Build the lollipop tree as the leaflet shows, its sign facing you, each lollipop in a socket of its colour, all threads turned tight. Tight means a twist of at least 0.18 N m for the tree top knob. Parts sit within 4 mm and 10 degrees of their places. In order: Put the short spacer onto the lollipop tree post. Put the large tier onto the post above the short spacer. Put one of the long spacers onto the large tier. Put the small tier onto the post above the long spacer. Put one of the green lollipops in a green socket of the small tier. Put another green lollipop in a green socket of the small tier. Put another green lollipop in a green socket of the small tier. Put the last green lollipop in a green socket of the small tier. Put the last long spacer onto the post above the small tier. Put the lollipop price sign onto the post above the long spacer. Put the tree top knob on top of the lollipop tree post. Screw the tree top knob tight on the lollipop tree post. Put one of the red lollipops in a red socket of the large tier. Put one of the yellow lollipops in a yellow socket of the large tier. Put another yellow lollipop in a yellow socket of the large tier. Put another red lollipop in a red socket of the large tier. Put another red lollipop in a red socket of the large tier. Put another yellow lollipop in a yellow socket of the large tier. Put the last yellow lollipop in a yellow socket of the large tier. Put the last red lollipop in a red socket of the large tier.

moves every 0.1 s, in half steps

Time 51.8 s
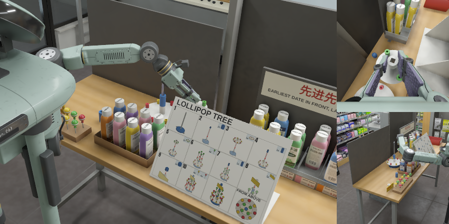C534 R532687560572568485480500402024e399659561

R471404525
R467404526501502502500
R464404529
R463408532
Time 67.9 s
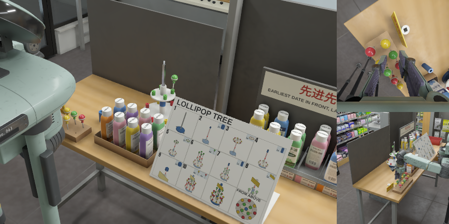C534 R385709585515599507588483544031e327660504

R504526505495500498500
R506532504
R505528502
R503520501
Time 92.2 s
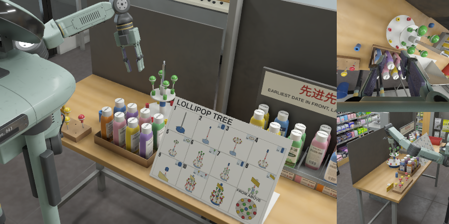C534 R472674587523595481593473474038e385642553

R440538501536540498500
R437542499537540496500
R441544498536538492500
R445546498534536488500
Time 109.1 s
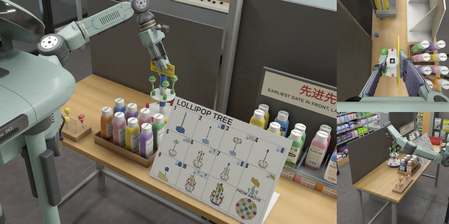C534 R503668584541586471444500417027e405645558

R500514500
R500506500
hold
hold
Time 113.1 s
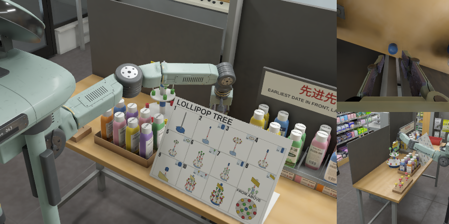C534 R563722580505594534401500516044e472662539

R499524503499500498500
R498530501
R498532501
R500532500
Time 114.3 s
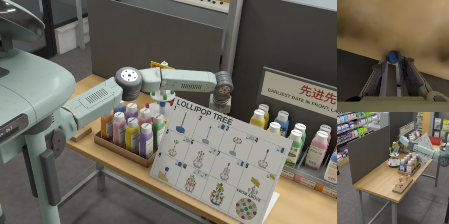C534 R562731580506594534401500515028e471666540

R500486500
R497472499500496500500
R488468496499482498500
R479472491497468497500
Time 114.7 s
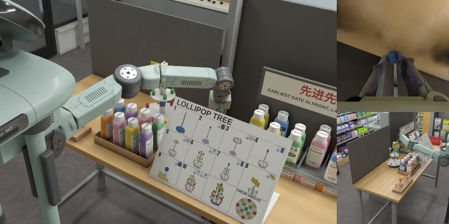C534 R561726580504594534400502506027e470664540

R473476487494458496500
R471474486493452494500
R469474487495450493500
R470474484496450495500
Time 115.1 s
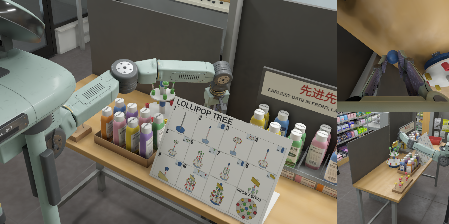C534 R554720577497595530405506470027e468660541

R470472484496450495500
R468472485495448493500
R468472485495448493500
R469470482496448495500
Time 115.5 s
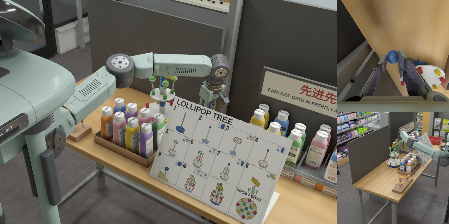C534 R547714573491597524424509436027e464655543

R469468482496448495500
R470468484496448495500
R469466482496446495500
R469464482496446495500e479472502
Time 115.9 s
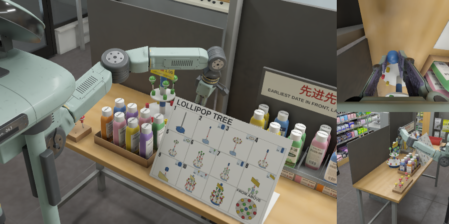C534 R540707569487598517456510411027e460651544

R471462482495448493500
R471460482493448494500
R471458482491448495500
R471458482491448495500
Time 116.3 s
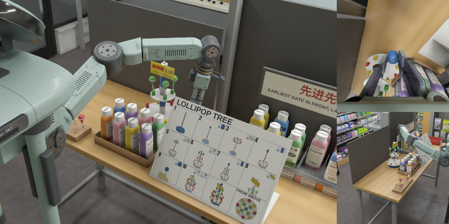C534 R534697565487599507494506400027e454645545

R471454482493448494500
R470452484491446495500
R470452484491446495500
R471452488491448495500
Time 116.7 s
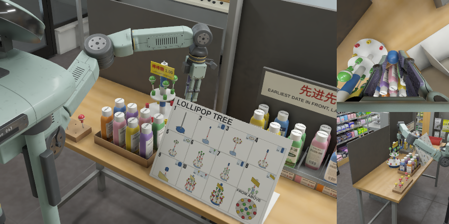C534 R528687561491600497534500406027e446639547

R471450488490446496500e463486509
R471450492490448496500e462496513
R469452498490448496500e458488508
R470452499490448496500e458488508
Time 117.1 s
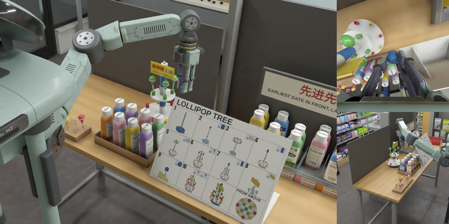C534 R521676560498599487569492428027e437636549

R470454501490448497500e461498511
R470458506488448498500e463496509
R471460509488446498500e463500511
R473460513490446497500e465500510
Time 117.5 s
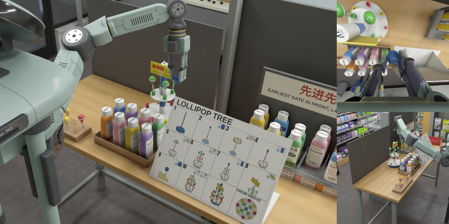C534 R514666561507598480591486461027e428635551

R474466515491448499500
R476468516489448500500e467496503
R479470517491446499500e468504506
R480474521491448499500e470502506
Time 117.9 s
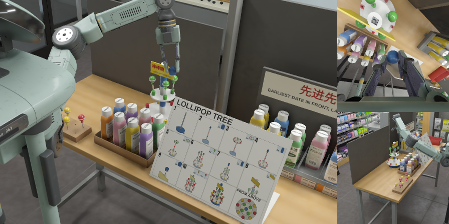C534 R509660565516596478599484502027e421635552

R483478522491450499500e474506506
R487480522492448501500e478506505
R488484524493448503500e480496499
R490486523493448503500e483498500
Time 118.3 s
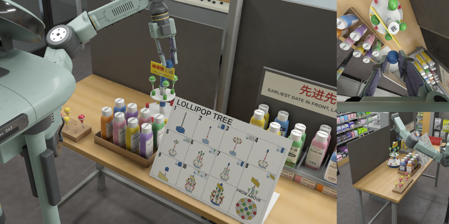C534 R506655570523595480591486540027e416635553

R493490525494450502500e486508503
R497492525492450501500
R500494526492450501500e491500499
R499496524493450503500e495508504
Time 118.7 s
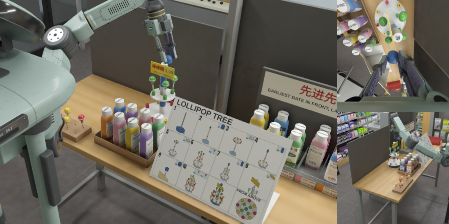C534 R506654576529595485569490572027e413635553

R500500526493452503500e497506503
R502502525493454503500e497498499
R503500523492456501500
R504502520492460501500
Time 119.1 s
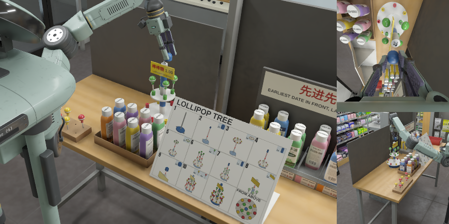C534 R506654581532594489540497592027e413635553

R503506518494468500500
R503508514496478500500
R501504508497486499500
hold
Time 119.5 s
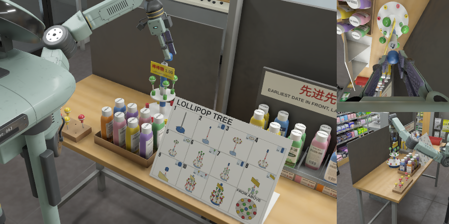C534 R506655584533594491526500597027e412635553

R499500498500500500500
hold
R498500501
R484500504
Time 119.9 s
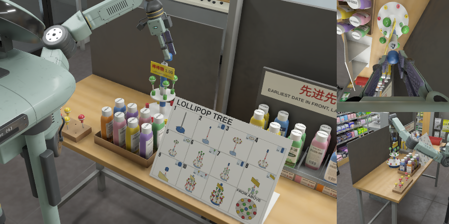C534 R506655584533594491526500597027e412635553

R473502507
R479504506
R494508500
R500514500
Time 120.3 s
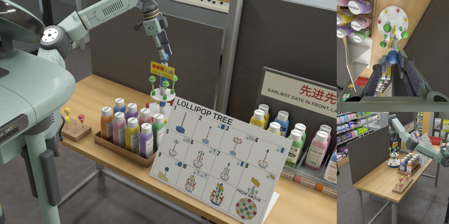C534 R503656584533594491526500597027e408636553

R500514500
R500514500
R500514500
R500510500
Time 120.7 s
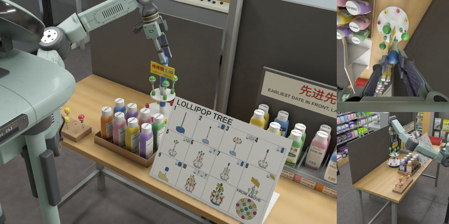C534 R502659585533594491526500597027e407637554

hold
hold
R502502499500500500512
hold
hold
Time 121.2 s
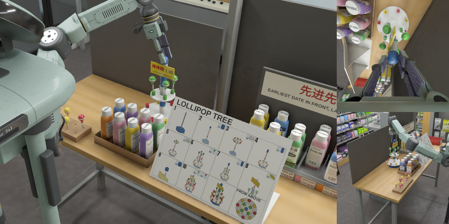C534 R503660584533594491526500597034e407637554

hold
hold
hold
R500500500502498506500
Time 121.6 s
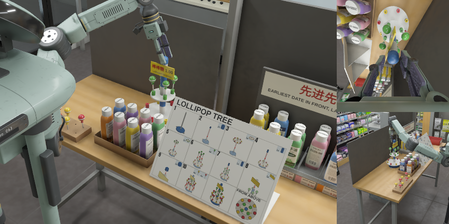C534 R503660585533594491526500597039e407637554

R500498500503494514500
R502500499506490526500
R502504499507486538500
R504506499507484538500
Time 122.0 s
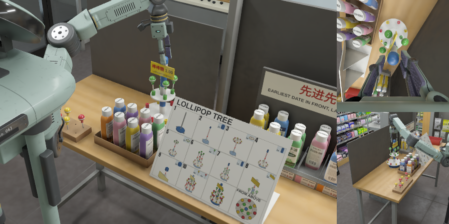C534 R503660584512599497517501598039e417632551

R504508499506486532500
R500508500504492520500
R500504500501496508500
hold
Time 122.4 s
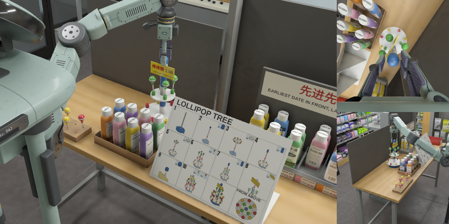C534 R503661584500600499512501599039e426630549

hold
R501500502500506500477
R501500502500518500500
R500500500500554500500
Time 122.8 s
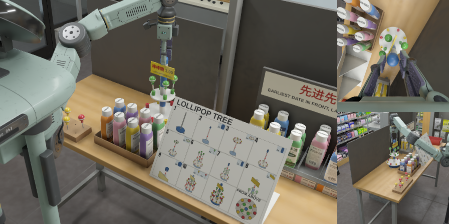C534 R503661585500600500523500597031e426630549

R499500498500590500500
R500500500500604500500
R500500500500608500500
R501500502502608499500
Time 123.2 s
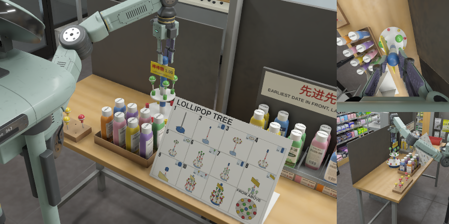C534 R503661584500600500585500553027e427633550

R501500502500606500500
R501500502500608500500
R501500502499606498500
R503500501499608498500
